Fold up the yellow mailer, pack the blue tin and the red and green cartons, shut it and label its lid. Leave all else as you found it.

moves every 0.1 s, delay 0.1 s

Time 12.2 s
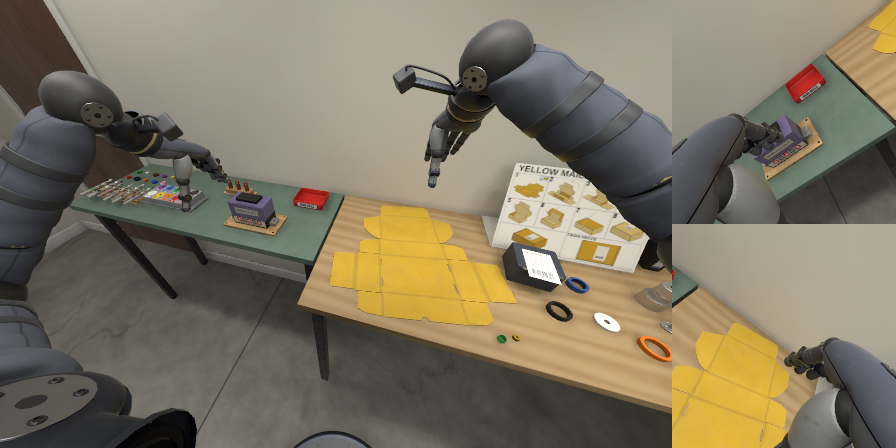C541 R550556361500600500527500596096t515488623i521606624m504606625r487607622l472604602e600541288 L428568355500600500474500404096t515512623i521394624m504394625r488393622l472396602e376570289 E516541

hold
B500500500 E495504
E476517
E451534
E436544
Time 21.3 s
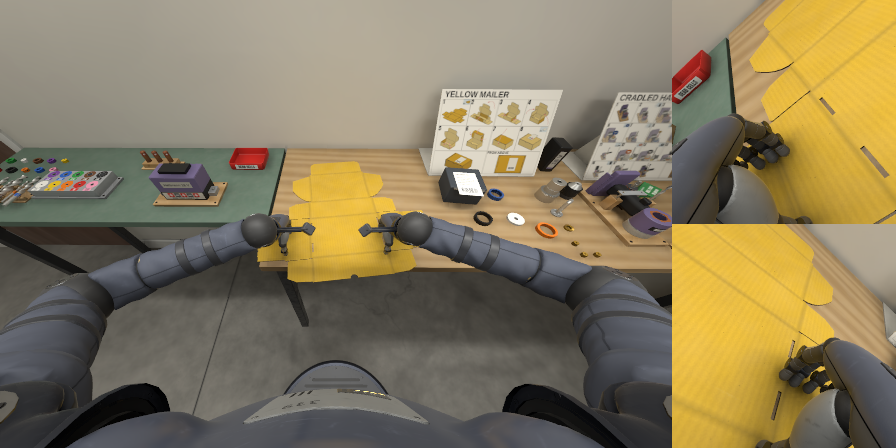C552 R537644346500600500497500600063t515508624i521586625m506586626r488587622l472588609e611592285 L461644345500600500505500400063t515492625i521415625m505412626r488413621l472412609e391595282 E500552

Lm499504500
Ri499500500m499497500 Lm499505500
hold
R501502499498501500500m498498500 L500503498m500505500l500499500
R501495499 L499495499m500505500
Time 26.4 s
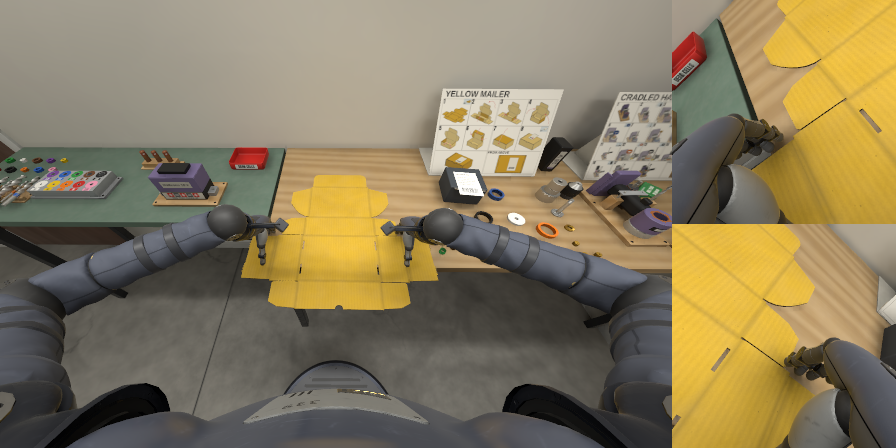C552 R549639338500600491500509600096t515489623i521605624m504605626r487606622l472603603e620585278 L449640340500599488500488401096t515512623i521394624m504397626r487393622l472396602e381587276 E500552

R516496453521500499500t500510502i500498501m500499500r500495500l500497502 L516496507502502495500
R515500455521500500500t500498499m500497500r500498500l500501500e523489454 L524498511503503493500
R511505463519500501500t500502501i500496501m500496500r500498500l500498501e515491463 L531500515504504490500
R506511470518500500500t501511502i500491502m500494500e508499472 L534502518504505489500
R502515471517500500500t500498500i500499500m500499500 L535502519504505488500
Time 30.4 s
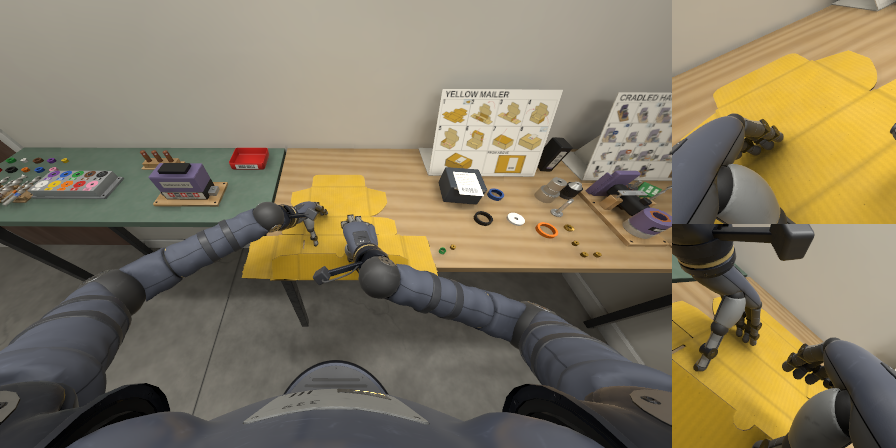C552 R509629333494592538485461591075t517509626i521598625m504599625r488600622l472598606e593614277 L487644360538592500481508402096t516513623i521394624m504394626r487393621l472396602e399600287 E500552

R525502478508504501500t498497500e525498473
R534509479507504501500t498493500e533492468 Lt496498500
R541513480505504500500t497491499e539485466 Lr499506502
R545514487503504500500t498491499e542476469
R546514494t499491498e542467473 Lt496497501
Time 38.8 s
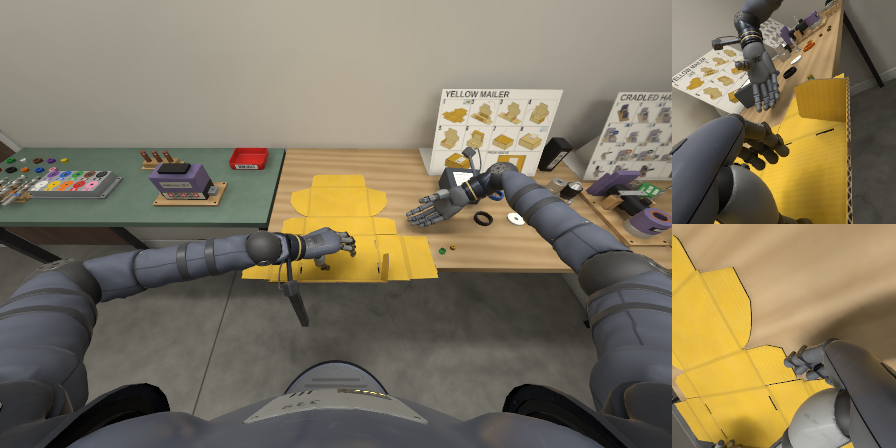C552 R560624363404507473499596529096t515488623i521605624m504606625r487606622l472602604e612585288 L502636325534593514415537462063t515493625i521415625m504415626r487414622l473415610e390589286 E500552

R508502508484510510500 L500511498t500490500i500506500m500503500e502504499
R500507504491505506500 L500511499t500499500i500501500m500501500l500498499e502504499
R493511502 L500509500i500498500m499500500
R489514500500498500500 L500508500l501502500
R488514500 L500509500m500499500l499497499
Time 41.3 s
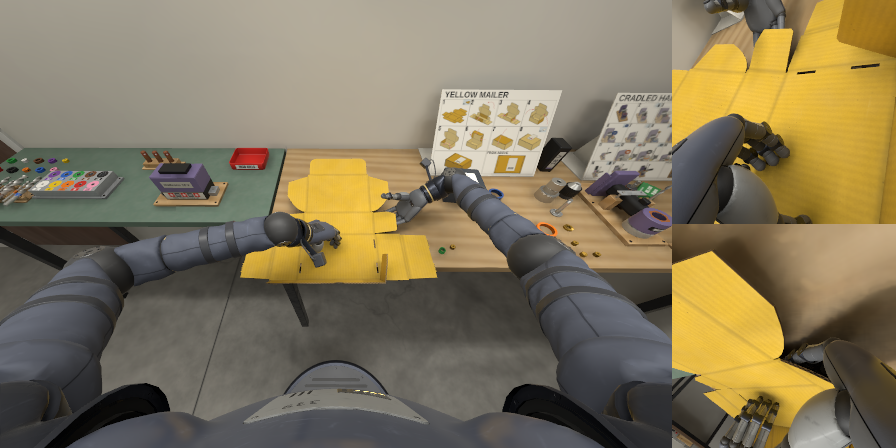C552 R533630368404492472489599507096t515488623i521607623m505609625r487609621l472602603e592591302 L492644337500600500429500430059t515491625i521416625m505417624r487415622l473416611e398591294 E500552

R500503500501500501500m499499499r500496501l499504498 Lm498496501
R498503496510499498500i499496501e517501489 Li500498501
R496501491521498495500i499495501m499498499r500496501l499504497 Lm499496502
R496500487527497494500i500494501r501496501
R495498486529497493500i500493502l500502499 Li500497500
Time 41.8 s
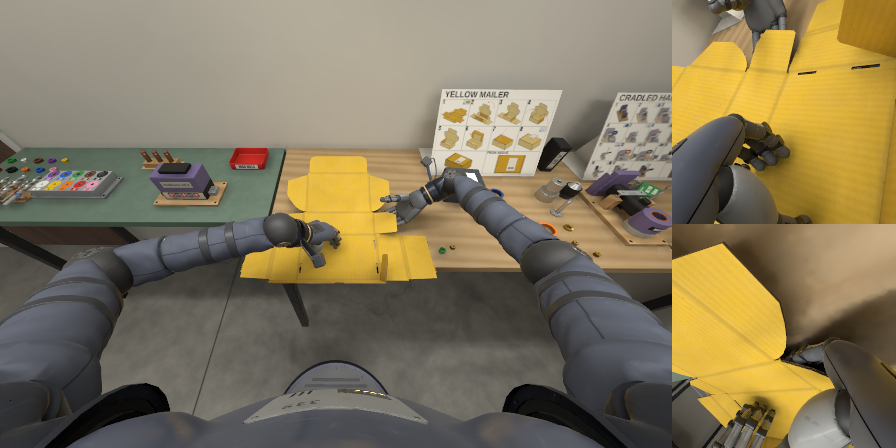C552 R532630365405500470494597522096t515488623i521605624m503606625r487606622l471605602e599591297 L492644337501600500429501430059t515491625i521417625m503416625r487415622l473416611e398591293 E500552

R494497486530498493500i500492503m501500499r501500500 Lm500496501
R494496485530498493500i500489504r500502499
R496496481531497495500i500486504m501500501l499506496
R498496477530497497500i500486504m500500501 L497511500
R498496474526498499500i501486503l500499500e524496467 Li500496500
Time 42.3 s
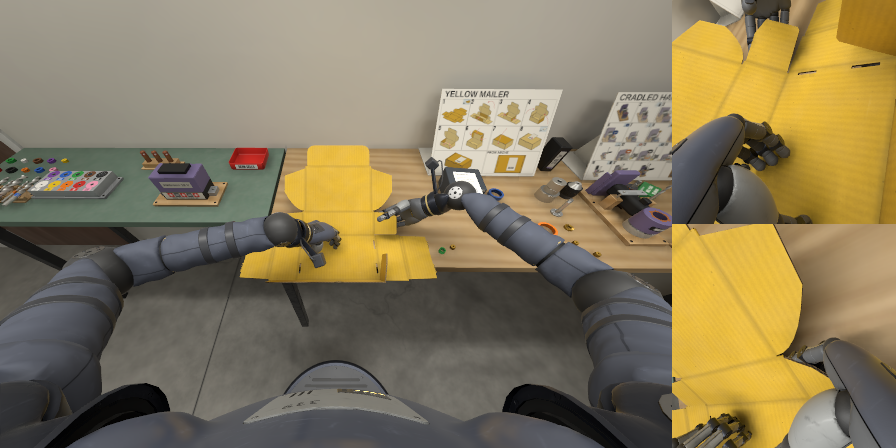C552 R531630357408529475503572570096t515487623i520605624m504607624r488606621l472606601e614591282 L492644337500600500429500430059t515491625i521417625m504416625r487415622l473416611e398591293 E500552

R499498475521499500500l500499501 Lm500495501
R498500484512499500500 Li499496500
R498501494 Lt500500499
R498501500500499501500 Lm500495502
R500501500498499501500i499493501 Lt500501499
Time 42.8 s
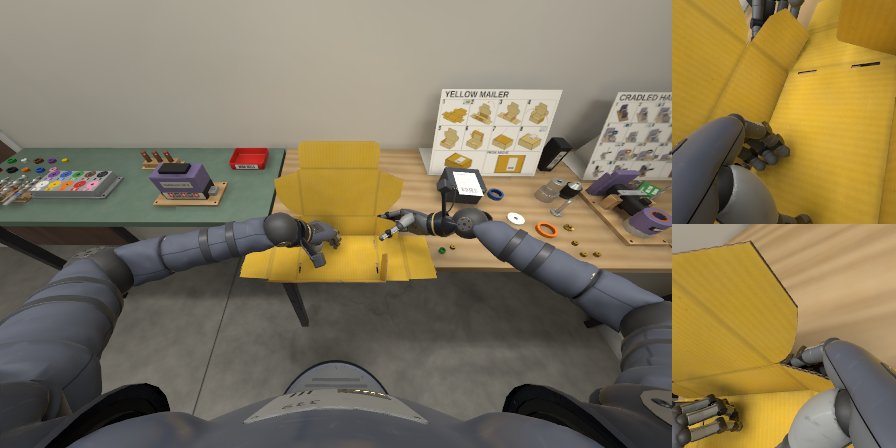C552 R531629348409537484503546589096t515488623i521598626m504607625r488606621l472605602e622590270 L492644337500600500429500430060t515490624i522416625m504415625r487415622l473416611e398591293 E500552

R508497499492500500500 Lt500501500m500495502
R516494499485500500500
R516490500484501500500 Lt500500501l500501500
R509489500485501499500 Ll499497499
R500487502486502499500 Lm499495502
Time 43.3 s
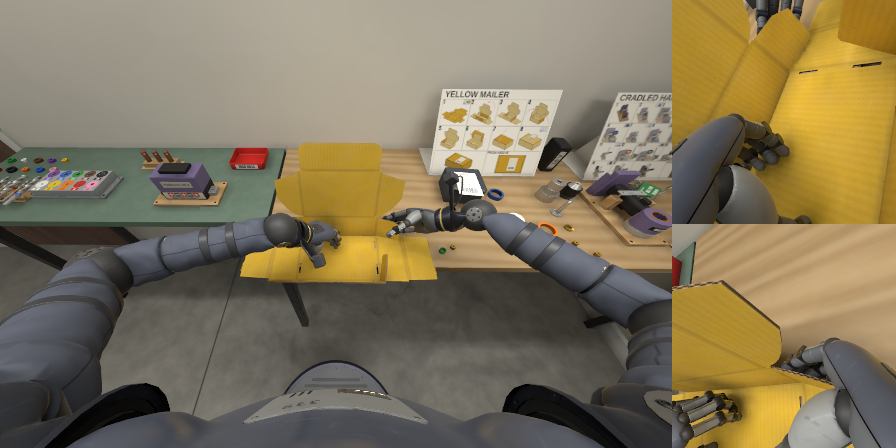C552 R536627347408534479503559580096t515487623i521597626m504606625r488606621l472605602e624587271 L492644337500600500429500430061t515491624i521415625m505416625r487415622l473417611e398591293 E500552

R492486503486503499500
R485487505488504497500
R478491506490504494500i500493502
R470495508491505491500 Lt500499500
R463498510492505489500
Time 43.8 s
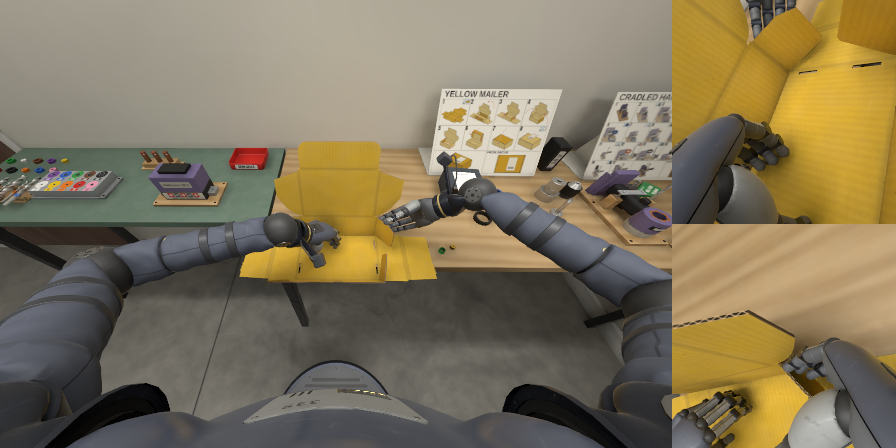C552 R532620349409534478512575565096t515487623i519600625m504606625r488607621l472605602e621583278 L491644337500600500429500430061t515492625i521415625m504416625r487415622l473417611e398591293 E500552

R461505512492505488500 Li500497501
R465510515492505488500i502493501 Lm500493503
R475512516493505489500e470497531 Lm500493502
R482511514495504491500i501501500 Li501498500
R490507509498502494500i500510498
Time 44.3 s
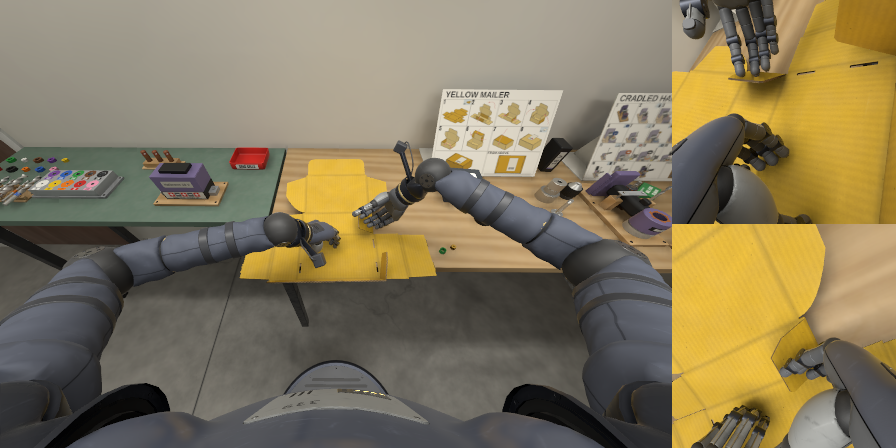C552 R517623355416551481535578551096t515488623i521592627m504606625r488607621l472605602e607583295 L492644337500600501429500430060t515490625i520415626m504416626r487415622l473417611e399591293 E500552

Ri500512497
R500501502500500500500i500511497 Lm500493502
R503500500500500502500 Lt500501500
R514494495501498507500
R525487490503495512500i500502499 Li501498500m500492502
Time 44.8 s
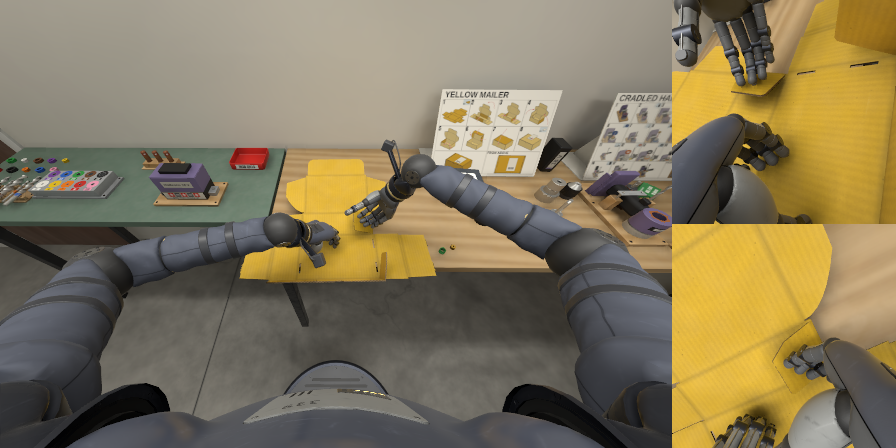C552 R514625356418554482540577549096t515488623i521604624m504606625r488607621l472605602e604582298 L491644337500600501429500429060t515490625i520415626m504416625r487415622l473417611e398591293 E500552

R534486489503494514500i500502499
R538490492502494514500 Lm500492501
R541495496501495513500i500500501 Li501499499
R540498499501496512500
R526500501500497508500
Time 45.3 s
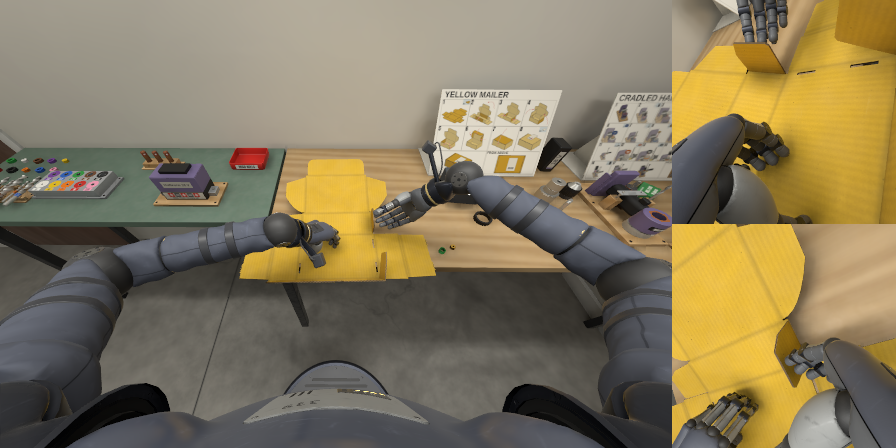C552 R531618351410535476517582555096t515488623i521607623m504606625r488607621l472605602e618582284 L491645337500600501429500429061t515491625i521415625m504416625r487415622l473416611e398591293 E500552

Lm500492502
R500501502
Li501500501m500491502
Lt500499500
hold
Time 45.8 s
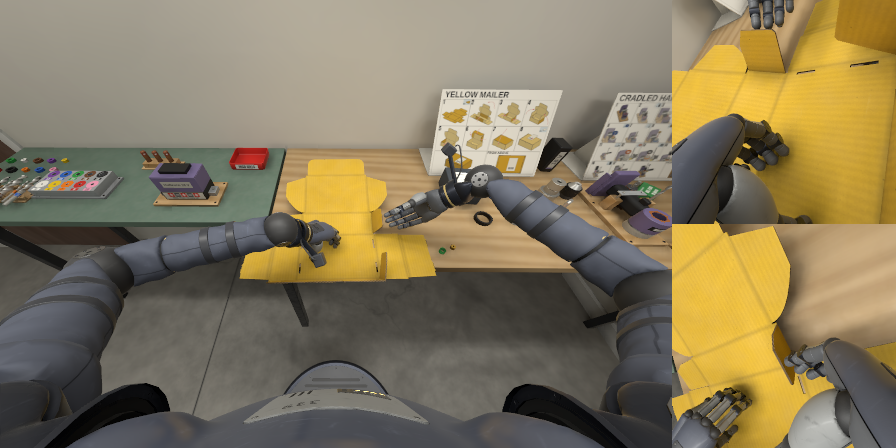C552 R538618351408529473510582556096t515488623i521606624m504606625r488607621l472605602e621583280 L491645337499600500429500429061t515491624i521414625m504416625r487415622l473416611e399591293 E500552

R504501499504497499500t500502500i500499500m500498500r500499500l500499501
R510501495511492498500 Lm500491502
R517501491518488496500t500504501i500496501m500497500r500496500l500497502 Li500501500
R522501488523485495500t500502501i500497501m500497500 Lt499500499
R523502486525483495500t500505501i500496501m500499500r500495500l500497502
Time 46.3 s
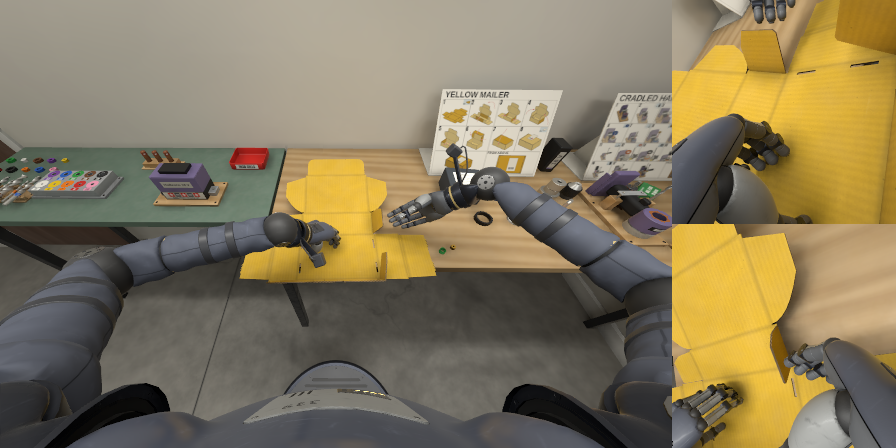C552 R543618348413538468505570572096t515491623i521603625m504604625r488604621l472603603e625581274 L491645337500600500429500429061t515491624i521414625m504416625r487415622l473416611e398591293 E500552

R523501485525483495500t500503500m500497500e516489475 Lt499500500
R522502485525483495500t500502500m500499500r499496500l500497502e515488475 Li500502501
R520503485525483495500t500509502i500494501m500496501e513489476 Lt500500501
R518506486525482495500t500504500i500496500m500496500r500496500
R517507486525482495500i500496500m500495500l500498501 Lm500491502
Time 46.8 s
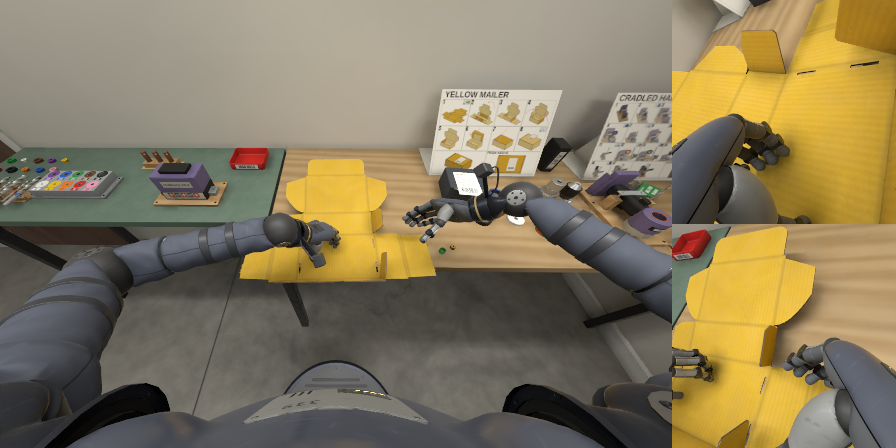C552 R554619340427559466485535593090t515495624i521599625m504601625r487599621l472598606e631577263 L491644337500600501429500429061t514491624i521415626m504415625r487415622l473416611e398591293 E500552

R516510485525483495500t500501499i500497500m500496500r500495500l500497501 Lt501500500
R515511484525483495500t500502500i500497500m500495500 Lt501499500i500499500m500495502
R515512483525482495500t500509501i500495500m500497500r500495500l500496501 Lt501495500i500501500m500501500
R514513483526482495500t500503500i500498500m500497500l500498501 Lt501490500i500504500m500503500
R513515484526482495500t500503500i500496500m500495500r500495500l500497502
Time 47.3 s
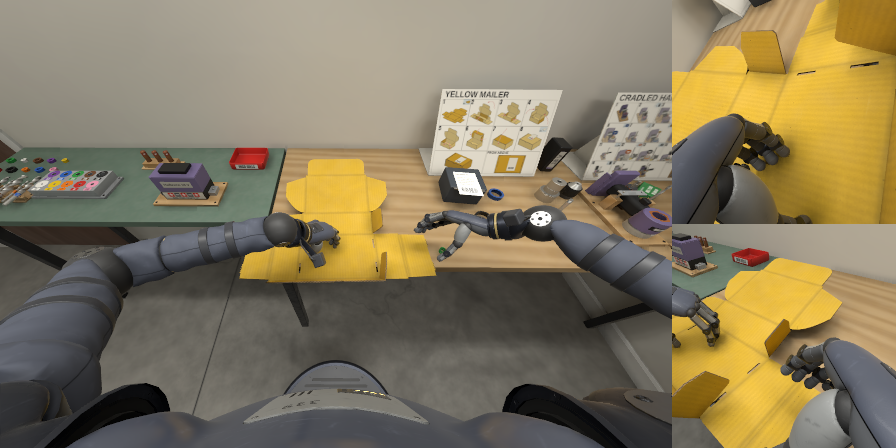C552 R562624331442579478457494590077t515502625i521592626m504594625r487593621l472594607e636572252 L491644337500600501429500429060t515491625i521415626m504415625r487415622l473416611e398591293 E500552

R513515483526482495500t500501499i500497500 Lt500493500i500503500m500502500
R513515483526482495500t500503500i500496500m500495500r500496500l501495501 Lt500497500m500501500
R513515483525483495500t500504500i500496500m500496500 Lt500500499i500502500
R512515484523484496500t500504500i500496500m500495500r500496500l500498500 Lt500501500i500501500
R512515485521486497500t500502500i500499500m500499500e500502487 Lt500502500m501500500
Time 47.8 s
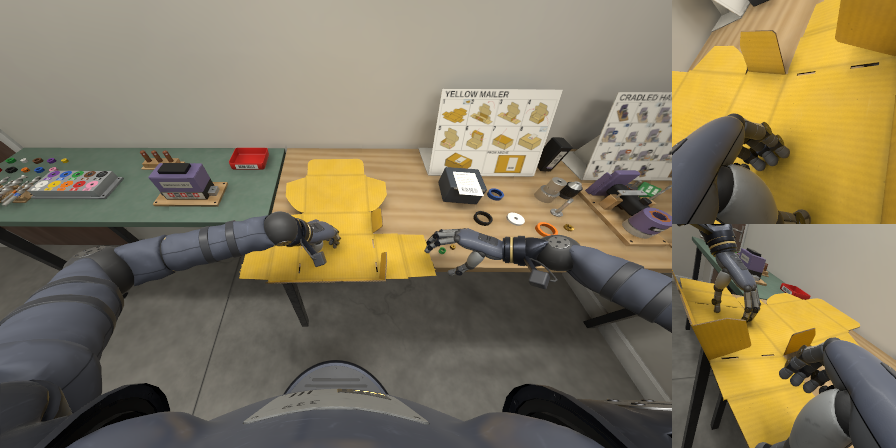C552 R570632322453588501430462561066t515507625i521587626m504588625r488587621l473586610e637568243 L491644337500600500429500429055t515486625i521416625m504417625r487415622l473416611e398591293 E500552

R512516485518489499500t500511500i500495500m500497500r500497500l499500499e497514482 Lm500499500
R512519484515493502500t500502500i500499500m500499500l499501498e493526476 Lt500503500
R515525481512496506500t500510500i500494500m500496500r500497500l499501498e486541468 Li501500500
R519532478509499511500t500499500i500498500l499505498e475556462
R517534480506501512500t500505500i500497500m500498500l499500499e469559468
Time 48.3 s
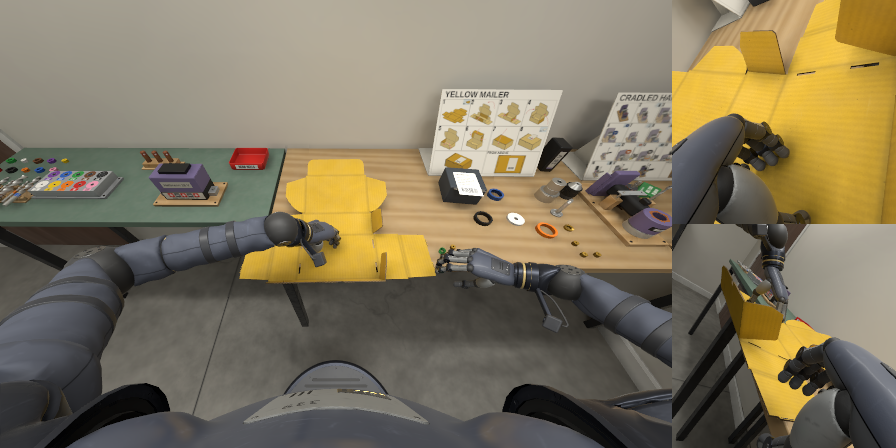C552 R577641314450584521423446534055t515514625i521583626m504584625r488583621l473583610e635578231 L491645337500600500429500430055t515487624i521416625m504417625r487415622l473415610e398591293 E500552

R510530487504501511500t500497500m500498500l500499500e470548482
R503528496503501509500e471542495 Li500500501
R496531503503500508500e469542505 Lt500503500
R490530506503500506500
R486523508502499504500
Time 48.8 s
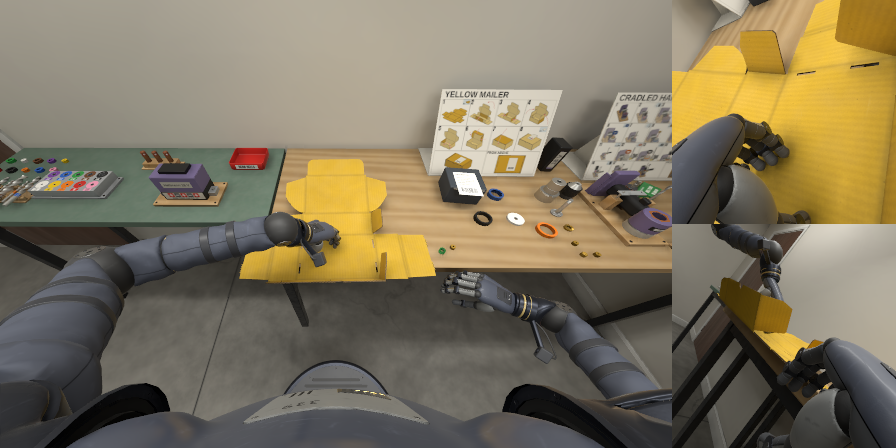C552 R580659309434569530437428529052t515514625i521580626m504581625r488581621l473583609e616608225 L491644337500600500429500429057t515488624i520416625m504416625r487415622l473415610e398591293 E500552

R482516509501499502500i500501500 L498511498
R477510511500499501500
R479497510499498500500
R487478507499497500500
R493463504500495500500e515485498
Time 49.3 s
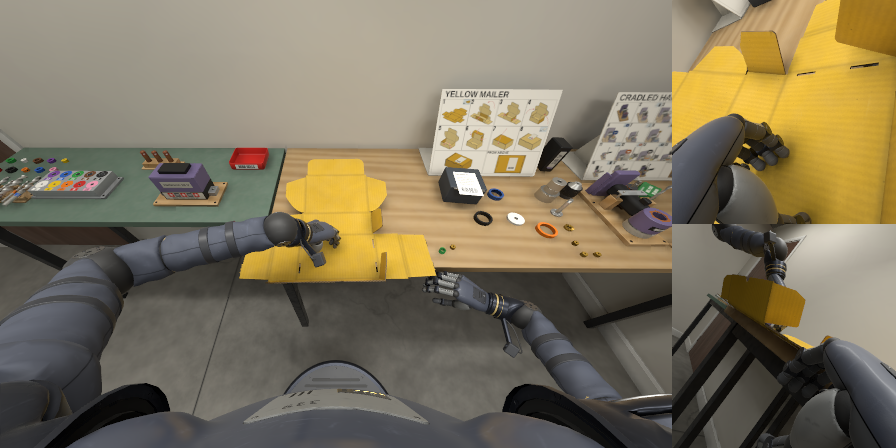C552 R571663313431567529439425526052t515514625i521581626m504580625r488581621l473583609e611613228 L491644337500600500429500430057t515489624i520416625m504416625r487415622l473415610e398591293 E500552

R492457503501494501500e518482500
R486456505501493501500r500500501
R481457505500491502500
R476460506500490502500
R471463507501490503500
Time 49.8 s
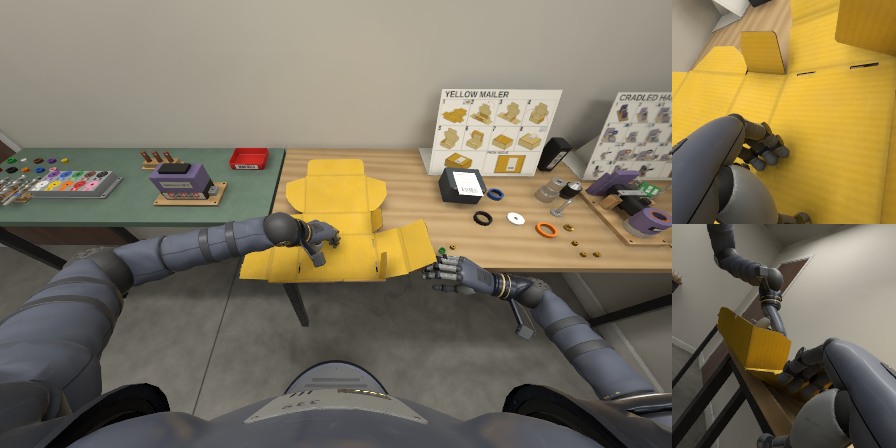C552 R564642314428565521437424518052t515514625i521581626m505579625r488581622l473583609e619605229 L491644337500600500429500430058t515489624i520416625m504416625r487415622l473415610e398591293 E500552

R468468507501491503500m499502500e502499519
R467475506500491503500
R466483506500492502500
R462491506500493502500m500502500
R464497505500494501500m500502500
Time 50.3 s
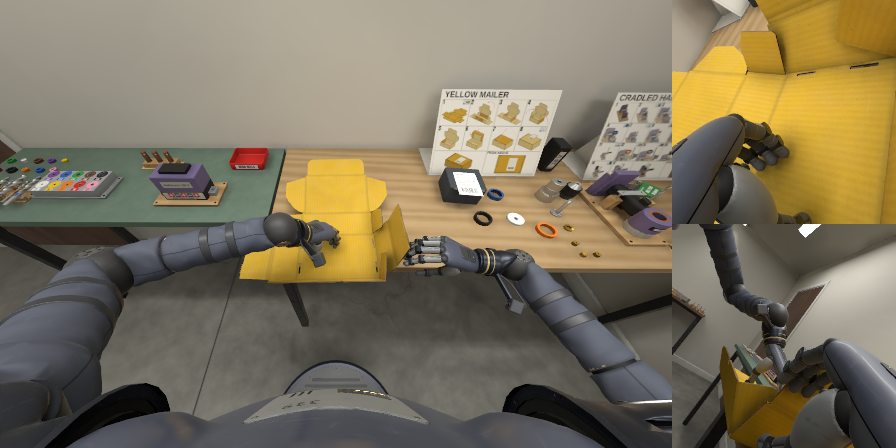C552 R547627316422562509438422507052t515514625i521581626m504580625r488581622l473583609e619606239 L491645337500600500429500430058t515489624i520416625m504416625r487415622l473415610e398591293 E500552

R469499504500495500500r500500499
R479500503500497500500
R490501502
Rm500503501
hold
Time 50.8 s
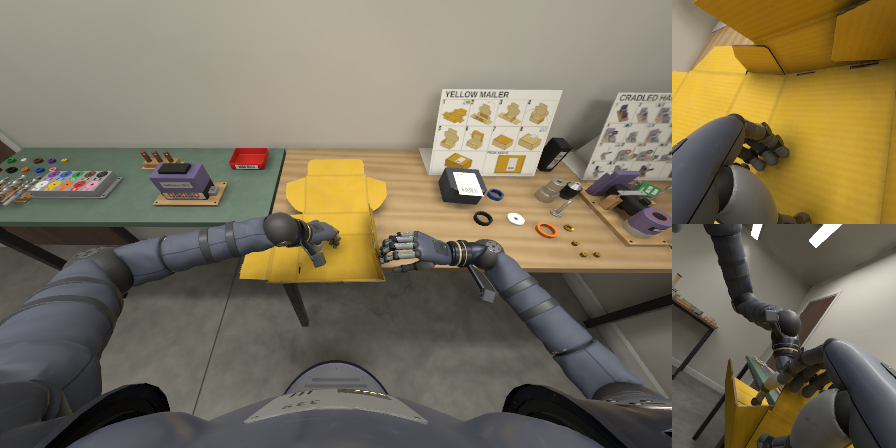C552 R534625317421561503439421502052t515514625i521581626m504580625r488581621l473583609e613611246 L491645337500600500429500430058t515489624i520416625m504416625r487415622l473415610e398591293 E500552

R500494503498503495500t500499500e510490501
R500482505496507487500m500503501e524475503
R499471507495511479500t500498500i500501500m499504501r500501500l500501500e534459509
R498464509494514474500t500499500
R498461511494515473500t500498500i499504500m500504500r500502500l500502500
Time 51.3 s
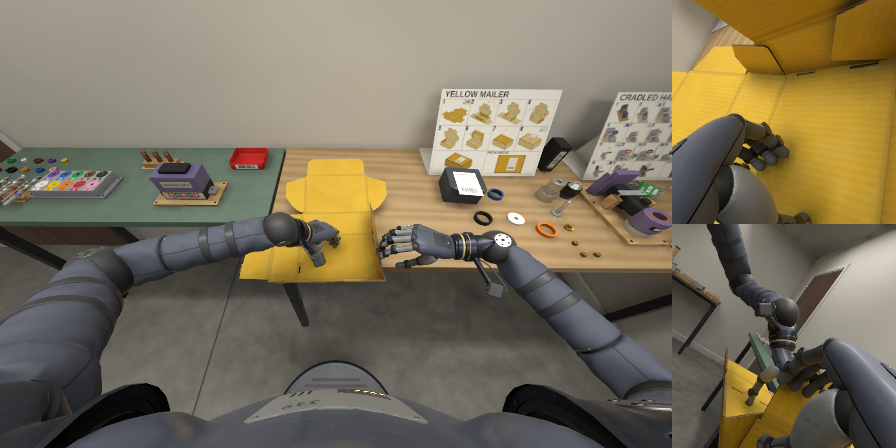C552 R534619318434575506426433512053t515513625i522579626m504582626r488581621l473583609e622601247 L491644337500600500429500430058t515489624i520416625m504416625r487415622l473415610e398591293 E500552

R498462511494515474500i499505500m500502500
R498467509494514477500i500505500m501499499
R499474507495512481500i500501500 Li501501500
R500482506496509486500
R500491504m500499500
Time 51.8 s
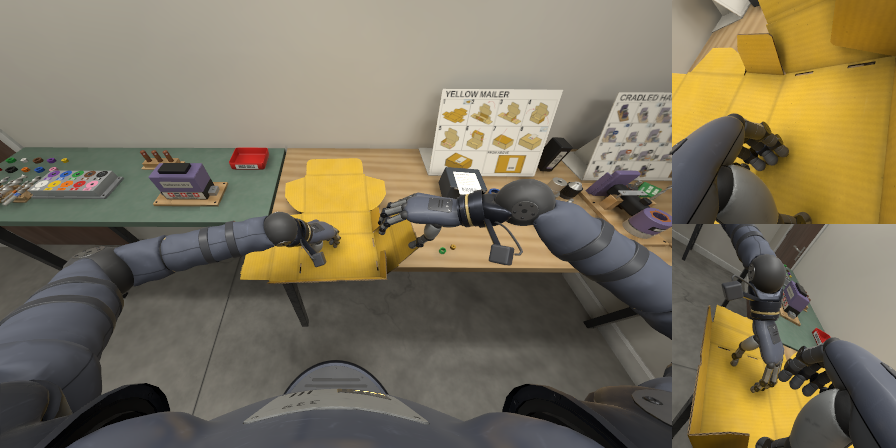C552 R535602323475596510411473536059t515511625i521584626m504584625r487583621l472585609e629581263 L491644337500600500429500429059t515489624i520414625m504416625r487415622l473415610e398591293 E500552

hold
hold
R500501501500500500500
R499501502t500499500m500501500r500501500l500501500
R489506510498505497500
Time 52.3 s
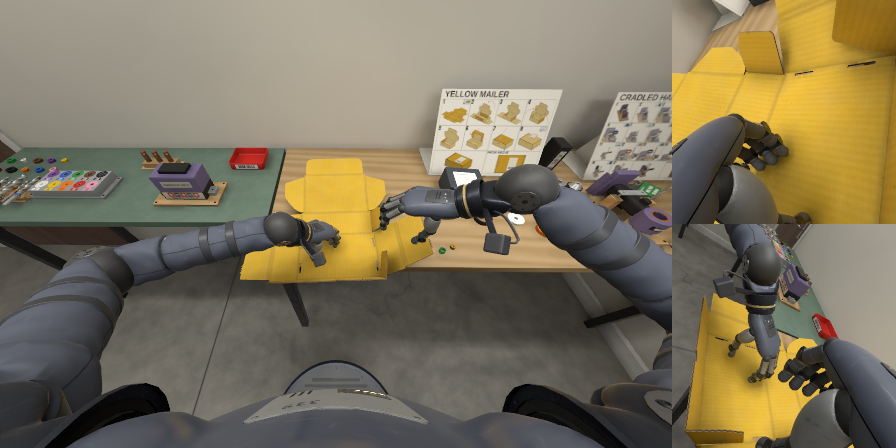C552 R535600323481598509411479540058t515511625i521583626m504583625r487583621l472585609e628581267 L491644337500600500429500429059t515489624i520414625m504416625r487415622l473415610e398591293 E500552

R475513520496511494500t500498500i500501500m500502500r500502500l500502500
R463518528494515492500
R459521531494516491500i500502500r500502500
R465521526495514492500m500501500
R475520519497510494500
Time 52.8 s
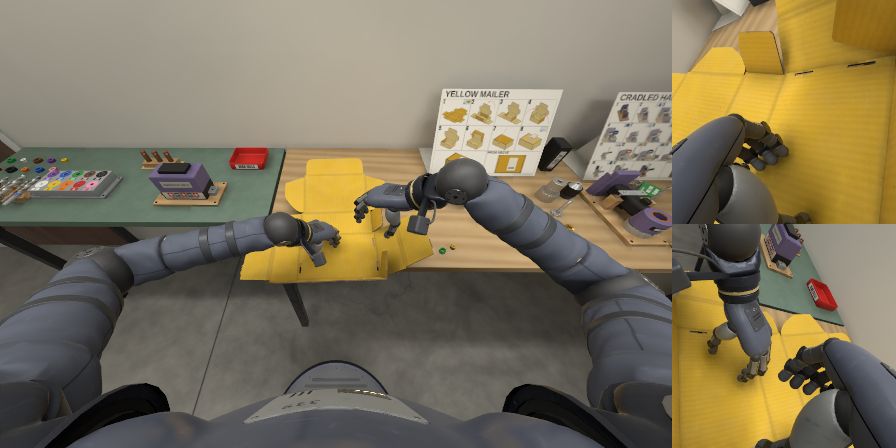C552 R519609335496600502421495562061t515509625i521585626m504585625r487585621l472588609e608591289 L492644337500600500429500429059t516489624i520414625m504416625r487415622l473415610e399591293 E500552

R486523512498507496500
R492528508499504498500
R496540504499502499500
R498551502
R500554501
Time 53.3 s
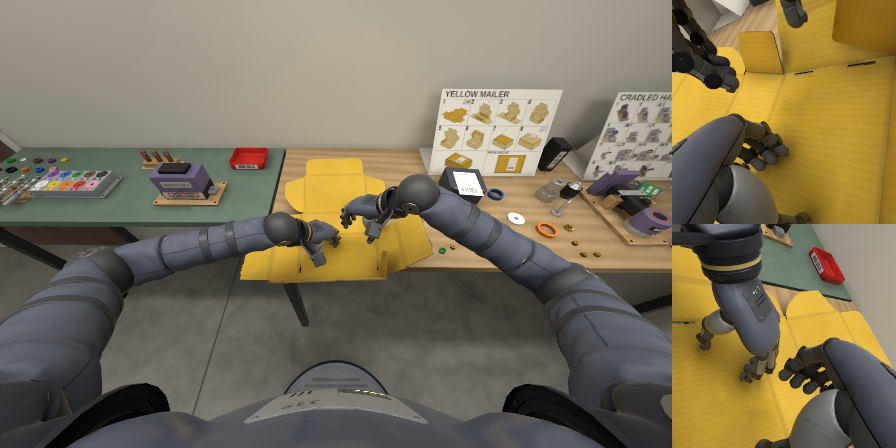C552 R514624339500600500426500567062t515509625i521585626m504585625r487586621l472588609e602596290 L491644337500600500429500429059t516489624i520414625m504416625r487415622l473415610e398591293 E500552

R500550501
R500542501
R500535500 L498510497
R500522501 L497496498498500502500
L497477498498499502500e497486507
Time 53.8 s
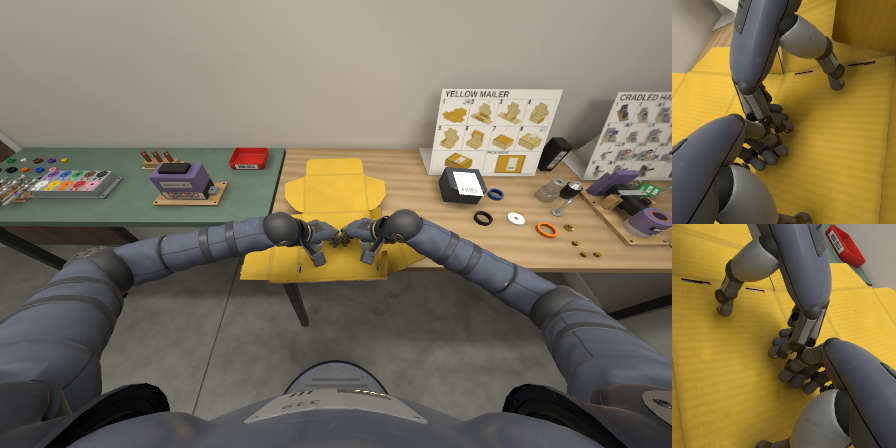C552 R514644339499600501426499567063t515507624i520584626m504585625r487586621l472588609e601605283 L491644337499600500429499429060t515489624i520413625m504415625r487415622l473415610e398591293 E500552

R501512499 L498458502t500502500l500498499e496478510
Ri501502500 L498451503500499500500l499497499e496476510
Rt500503500 L497460504l500498499
Ri501503500 L494473506500501498500t500499500i500501500r500501500l500501500
Rt500503500m500501501 L488485510502503496500t500499500l499497499
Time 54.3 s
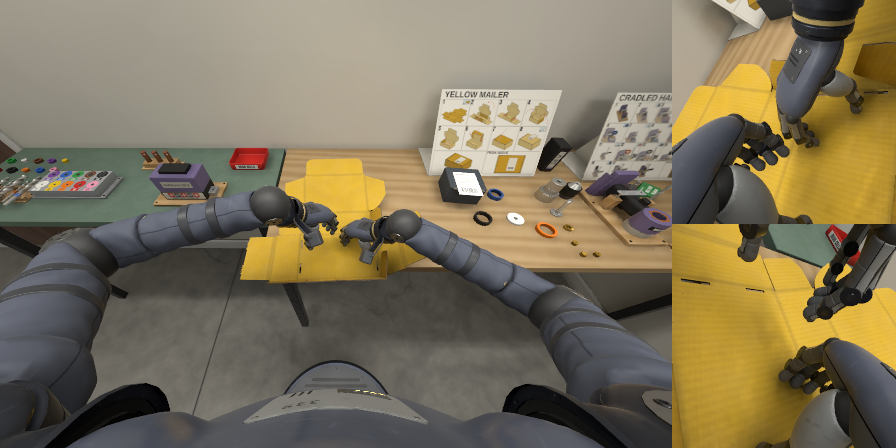C552 R514645339500600501426499567063t515507624i521584625m504585625r487586621l472588609e601605283 L489625337499600499431498428060t515491624i521415625m504416625r487415622l473416611e396582297 E500552

R501512499t500504500m500501501 L481492516504505494500t500498500i500502500m500502500r500502500l499494498
Ri501503500 L469499524506510490500t500496500i500502500m500501500l499496498
Rm500502501 L458503532508514487500t500498500m500501500l499496498
Rt500505501i501503500 L455505535509513486500t500496500i500502500m500501500r500501500l499499499
L460505532508511487500t499500500i500501500l500502499
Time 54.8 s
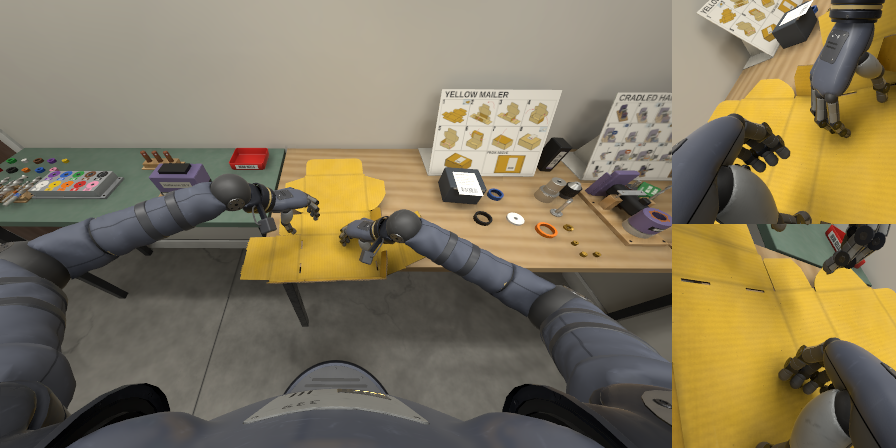C552 R514645339500600501426499567064t515506624i521585625m504585625r487586621l472588609e601605283 L475622348516598508421518441056t515488624i521418625m504417625r487417622l474417611e384577287 E500552

L465504530508511488500i500501500m500502500r500502500l499494498
Rt500506501 L466505530508511488500l499497498e500520488
L465506529508511488500t500499500i500501500m500502500l498492498
Rt500504500 L470510524507510488500t500499500l500502499
Rt500506500i499497500m500499500 L477513519507508489500l499498499
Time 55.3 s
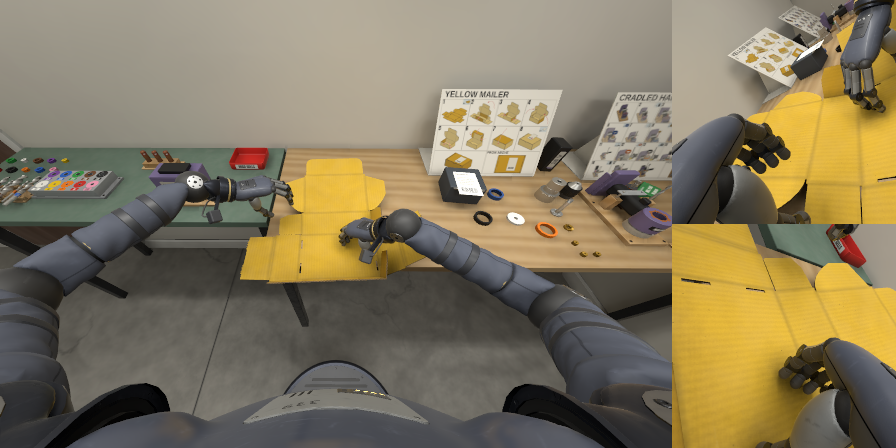C552 R514644339500600500426500567064t515507625i522587625m504585625r487586621l472588609e601605283 L455624364542589517419545463053t515487624i521419625m504419625r488419622l473418611e382586279 E500552

Rt501511499i499494500m500498500 L485520513506505490500l499499498
Rt501516499i499492500m500497500 L490524509505503491500
Rt501515499 L495529504504502491500
Rt501513500i500494500m501498500 L499530502503501492500
Rt501508500i500496500m501500500 L506524501502500494500
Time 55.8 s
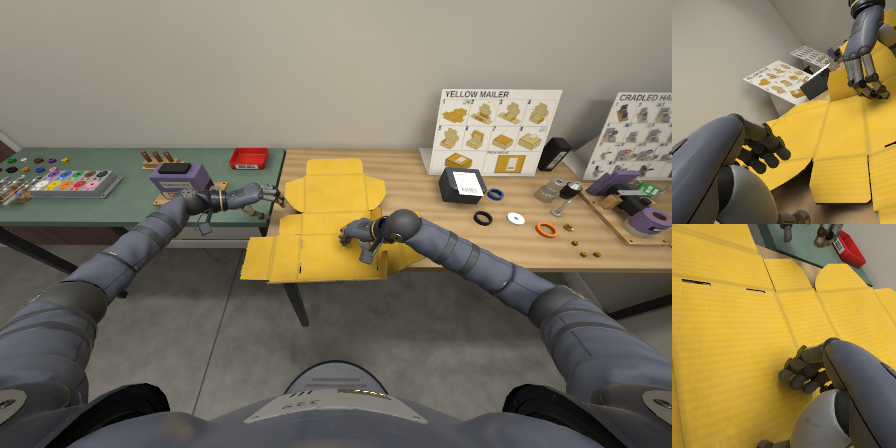C552 R514644339500600500426499567059t515510624i521584625m504583625r487586621l472588609e601605283 L451635368557580521426561472052t515487624i521419625m504420625r487419622l473418609e389596279 E500552

Rt501504500i500498500m500501500 L513513502501500497500
Rt500502500i500499500 L523506502e507504504
Rt500501500m500502500 L531501503500500500500e507502505
Rt500500501 L529490501499500502500e500496504
Ri500500501 L523478497498500506500e490486503
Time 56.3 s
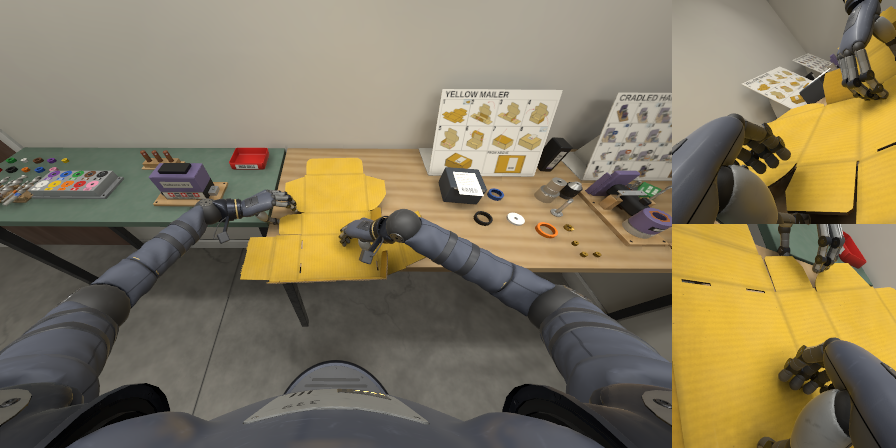C552 R514645339500600500426499567058t515511624i521584625m504583625r487586621l472588609e601605283 L461639368560577522428564473053t515487624i521419625m504420625r487419622l472417609e394601280 E500552

Rt500499501 L522474496497500509500t501499500e487479506
Ri500501500 L527477497496500510500e491477512
L534486499496500511500t501498500e499477520
L539494502495500513500
L540502504495500513500
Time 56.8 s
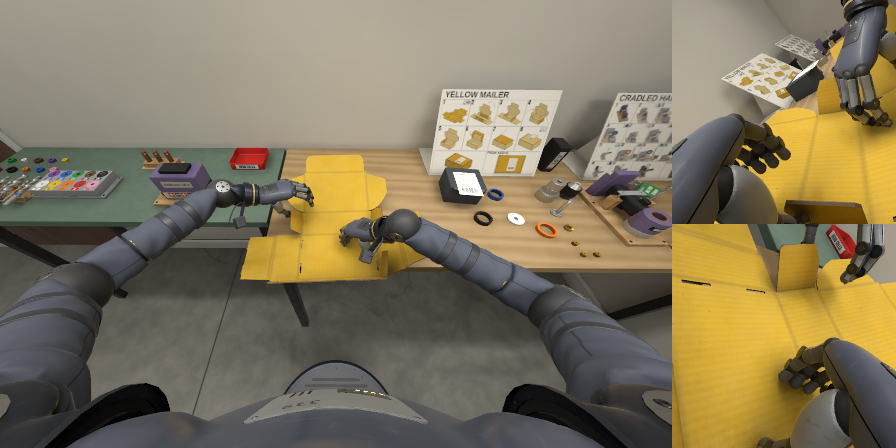C552 R514645339500600500426500567059t514511624i521583625m504584625r487586621l472588609e601605283 L475629366545587517418549470054t515489624i521419625m504420625r488419622l472417609e391592286 E500552

L537509506496500511500t501497500
L531515507496499509500t501496500
L524518508497499507500
L514514506499500504500
L506507503
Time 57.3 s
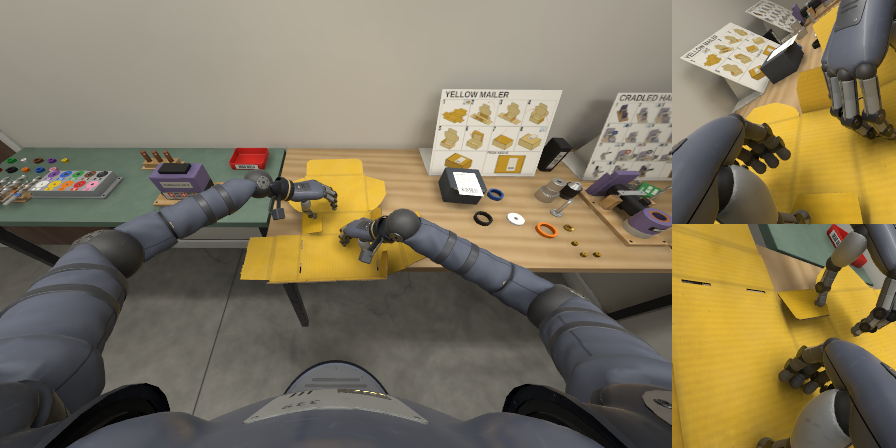C552 R514645339500600500426500567059t514511624i521584625m504585625r487586621l472588609e601605283 L491635369529595511411531466052t515486624i521419625m504420625r487419622l472417609e401586299 E500552

hold
L499500501
L493494499500500498500
L485486497501500496500
L477484495502500494500t499501500
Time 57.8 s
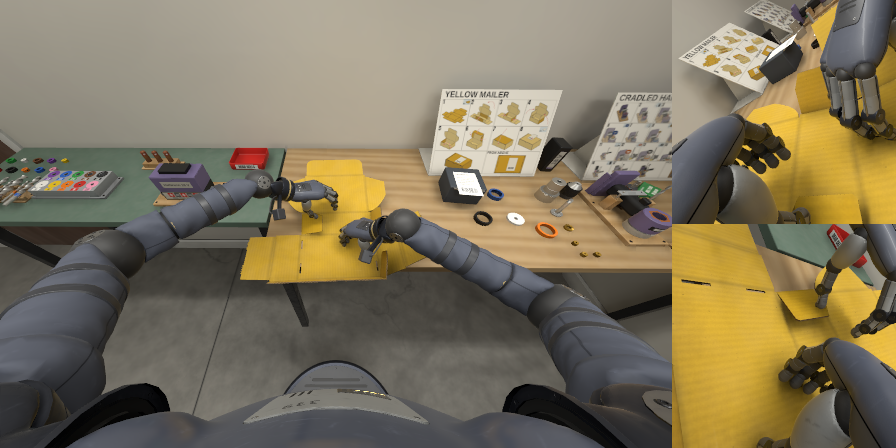C552 R514645339500600500426500567059t515511624i521584625m504585625r487586621l472588609e601605283 L489633368531594512412533467050t516485624i521419625m504420625r488419622l472417609e402586299 E500552

L473486495502500494500e477499482
L468491497502500494500t499502500e478500481
L466494498502500494500
L475497499501500496500
L490499501
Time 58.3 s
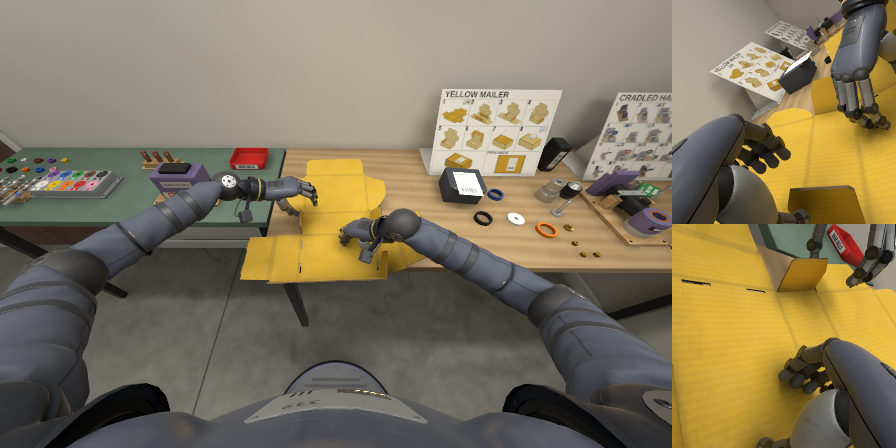C552 R514644339500600500426500567059t514511624i521584625m504584625r487586621l472588609e601605283 L474627365540590516416543468052t515486624i521419625m504420625r488419622l472417609e390586289 E500552

hold
hold
hold
hold
L500502502
L501502503
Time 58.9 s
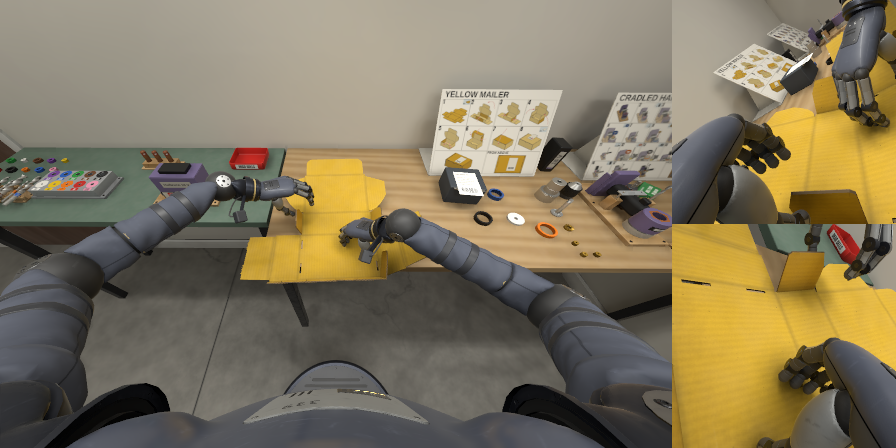C552 R514644339500600500426500567059t514511624i521584625m504584625r487586621l472588609e601605283 L473627365541590516416544468052t515487624i521419625m504420625r488419622l472417609e389587288 E500552

L501502503
hold
hold
L490504484499490501500t500501500m500499500l500499500
L482507468498480502500t500502500i500499500m500498500r500499500l500498500
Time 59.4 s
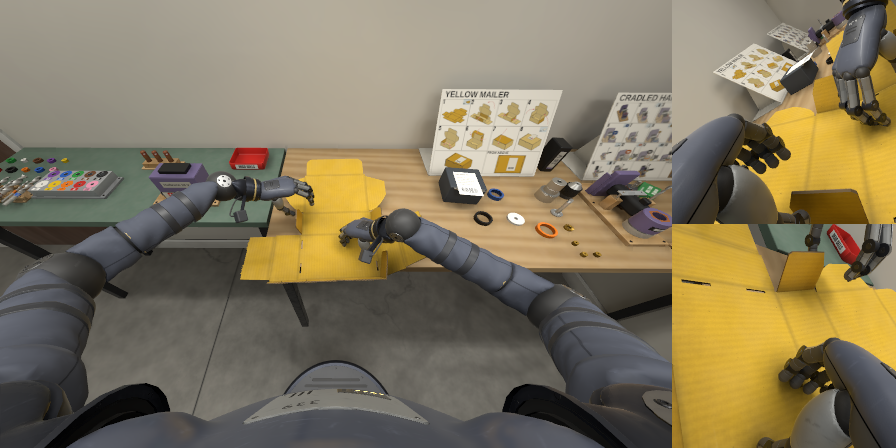C552 R514644339500600500426500567059t514511624i521584625m504584625r487586621l472588609e601605283 L473627366541590516416544468052t515487624i521419625m504420625r488419622l472417609e390587288 E500552

L482505467499481501500e465471471
L488503477499486500500e478473484
L491504483499489500500e485483486
L493504483498490500500e489497482
L492504482498490500500e491508477
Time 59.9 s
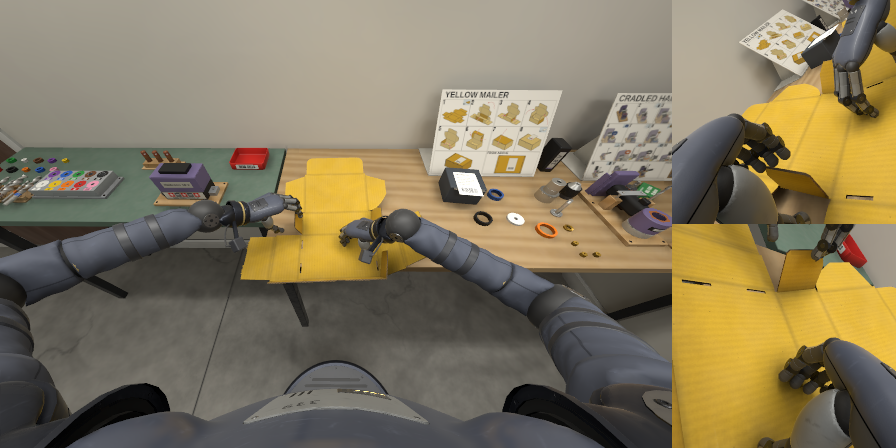C552 R514645339500600500426500567059t514511624i521584625m504584625r487586621l472588609e601605283 L465629352533591526428542445055t515488624i521419625m504418625r487417622l472415609e375576276 E500552

L491506482498490501500t500501500i500499500e493515474
L489508479498487502500m500499500r501503500l500499500
L486509473497484502500
L483510470497481502500i500499500r501505500
L482509469498480502500t500501500i500498500r501504500l500499500e495510462
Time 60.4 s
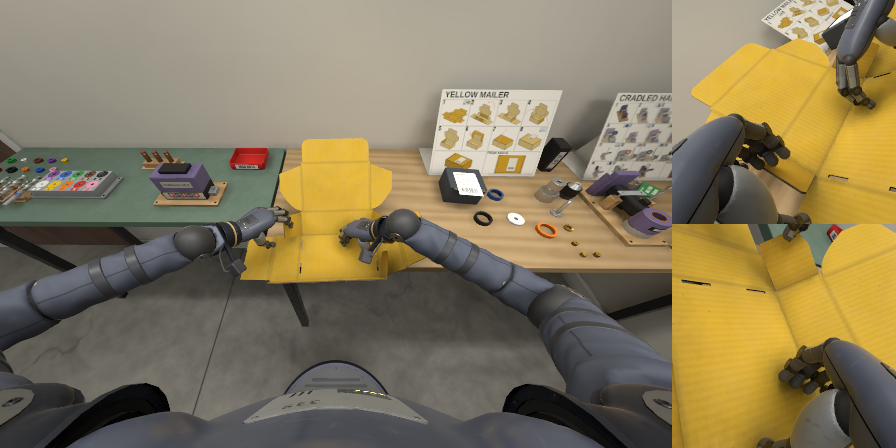C552 R514645339500600500426500567059t514511624i521584625m504584625r487586621l472588609e601605283 L459630340527591531441541430056t515489624i521418625m504417625r487413622l472414609e371583260 E500552

L483508466500478501500r501500500e497509462
L486508463501476500500t500502500i500498500m500498500r500497500l500498500e501513460
L492510463504476499500e508522459
L497510467506478499500t500502500i500499500
L503510477506482499500i500499500
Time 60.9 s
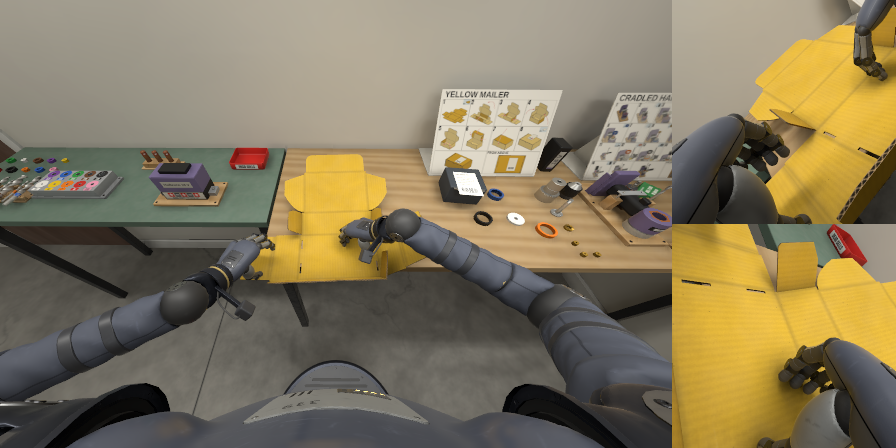C552 R514645339500600500426500567059t514511624i521584625m504584625r487586621l472588609e601605283 L452634321513591540472542413060t515490624i521416625m504416625r488415622l472412609e371589239 E500552

L510509487506485499500r500499500
L520509497506487500500
L526507506505489500500
L519498521500494498500
L508491531495498496500
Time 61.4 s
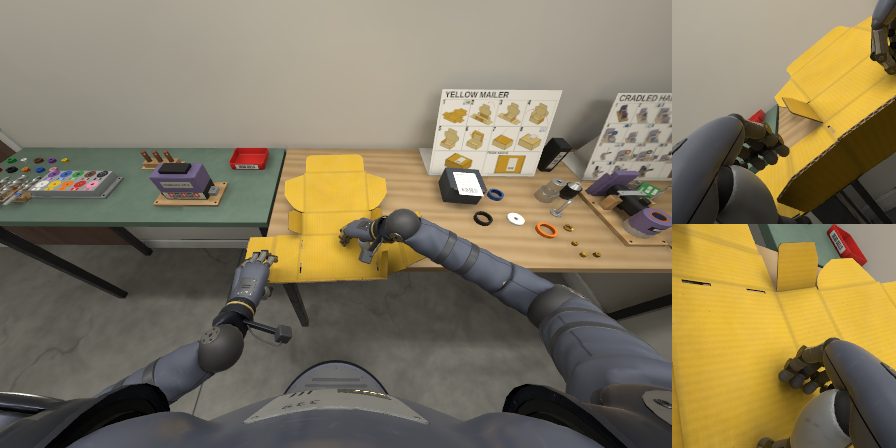C552 R514645339500600500426500567059t514511624i521584625m504585625r487586621l472588609e601605283 L459638316502585552497552415061t515491624i521415625m504415625r488414622l472412609e388611226 E500552

L507489533491500494500e505507539
L514492529487501493500
L525495524484502494500t501498500
L534499518482502497500t502498500
L541503510483502502500t503498500
